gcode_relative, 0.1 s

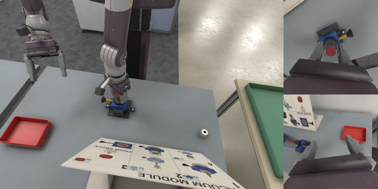R 475 -219 1027, 73 31 -61, 39 -92 0, 94. L 456 32 927, 0 0 -100, -58 -81 0, 48. Base. Camera 800 145 1449, -58 -3 -82, -13 99 6

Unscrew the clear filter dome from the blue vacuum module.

T2 G91 G1 X0.0 Y0.0 Z0.0 A0.0 B0.0 C0.0 S63.3
